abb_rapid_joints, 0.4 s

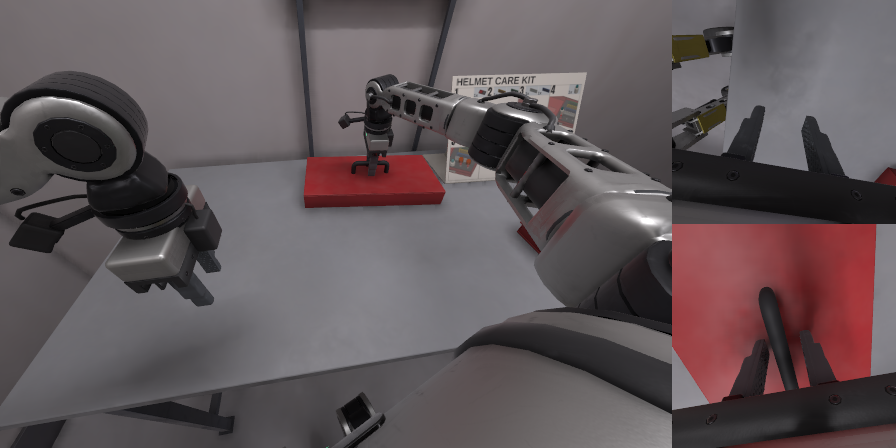R joints 84 45 -83 52 -99 84 -57, 587 -414 63, 11 -6 -99, 89 -43 12, 35. L joints 97 24 -85 115 99 -94 -17, 341 39 142, 0 0 -100, 95 -32 0, 41. Torso joints 399. Base. Head -28 45. Camera 112 -39 415, 62 -34 -70, -48 -88 0
T_ROB_R: MoveAbsJ [84.3,44.6,-83.0,51.7,-99.0,83.8,-57.0], vmax, fine, tool0;
T_ROB_R: g_MoveTo 34.6;
T_ROB_L: MoveAbsJ [96.8,24.4,-85.4,115.1,98.6,-94.0,-17.5], vmax, fine, tool0;
T_ROB_L: g_MoveTo 41.1;
Set_torso [399.0];
Set_base [0.0,0.0,0.0];
Set_head [-28.5,44.8];

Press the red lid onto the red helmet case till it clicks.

T_ROB_R: MoveAbsJ [84.3,44.7,-83.0,51.9,-99.0,83.8,-56.8], vmax, fine, tool0;
T_ROB_R: g_MoveTo 0.0;
